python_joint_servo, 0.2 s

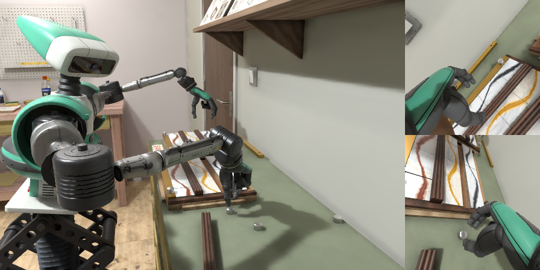R joints 95 76 -86 108 107 -57 -32, 494 -246 66, 1 0 -100, 51 86 0, 31, tips 15 24 124, 24 70 126, 6 70 125, -10 40 66, -22 39 59. L joints 108 76 -84 91 94 -68 -4, 564 400 171, -1 1 -100, -95 32 1, 64, tips 15 -8 124, 24 -87 125, 6 -87 125, -10 -40 66, -21 -39 60. Torso joints 204. Base. Camera 247 -1042 463, 20 95 -25, 98 -21 -2
right.servo_j([1.658, 1.320, -1.496, 1.893, 1.869, -0.994, -0.561])
right.gripper.move(0.031)
right.move_thumb(0.015, 0.024, 0.124)
right.move_index(0.024, 0.070, 0.126)
right.move_middle(0.006, 0.070, 0.125)
right.move_ring(-0.010, 0.040, 0.066)
right.move_little(-0.022, 0.039, 0.059)
left.servo_j([1.886, 1.330, -1.459, 1.581, 1.646, -1.184, -0.070])
left.gripper.move(0.064)
left.move_thumb(0.015, -0.008, 0.124)
left.move_index(0.024, -0.087, 0.125)
left.move_middle(0.006, -0.087, 0.125)
left.move_ring(-0.010, -0.040, 0.066)
left.move_little(-0.021, -0.039, 0.060)
torso.move(0.204)
base.move(0.000, 0.000, 0.000)

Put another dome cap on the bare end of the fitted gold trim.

right.servo_j([1.647, 1.310, -1.501, 1.883, 1.870, -0.995, -0.573])
right.gripper.move(0.032)
right.move_thumb(0.015, 0.023, 0.125)
right.move_index(0.023, 0.070, 0.126)
right.move_little(-0.021, 0.039, 0.060)
left.servo_j([1.886, 1.330, -1.459, 1.580, 1.646, -1.184, -0.071])
left.gripper.move(0.065)
left.move_index(0.024, -0.086, 0.125)
